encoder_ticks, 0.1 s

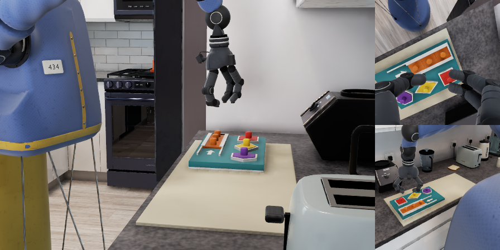R joints 119 3 -101 108 -68 20 119, 591 223 151, 5 8 -100, 19 98 9, 45, tips 0 -35 159, 15 33 160, -15 34 160. Torso joints 655. Camera 1178 -1111 370, -46 87 -19, 88 47 0
3397,2081,898,3282,1276,2272,3403,45,0,-35,159,15,33,160,-15,34,160,655

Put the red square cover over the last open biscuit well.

done
